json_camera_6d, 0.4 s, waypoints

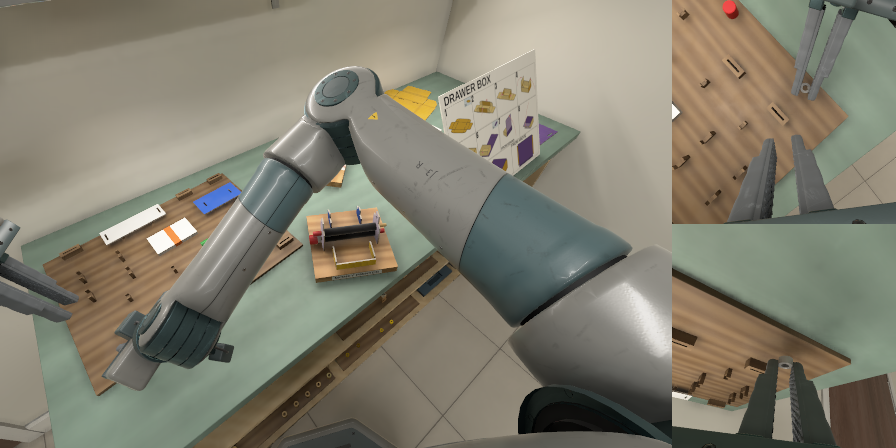R -357 207 527, -68 32 66, -28 72 -64, 14. L -437 132 483, 21 61 76, 17 75 -65, 18. Base. Camera 576, 0 -65 -76
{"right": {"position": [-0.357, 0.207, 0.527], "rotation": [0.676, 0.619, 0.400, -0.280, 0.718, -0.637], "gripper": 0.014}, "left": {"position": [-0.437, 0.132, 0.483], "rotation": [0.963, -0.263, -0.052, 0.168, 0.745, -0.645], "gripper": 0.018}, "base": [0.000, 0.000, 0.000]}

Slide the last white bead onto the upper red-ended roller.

{"right": {"position": [-0.274, 0.154, 0.536], "rotation": [0.528, 0.849, 0.025, -0.564, 0.373, -0.737], "gripper": 0.008}, "left": {"position": [-0.437, 0.131, 0.483], "rotation": [0.964, -0.261, -0.050, 0.168, 0.745, -0.645], "gripper": 0.018}, "base": [0.000, 0.000, 0.000]}
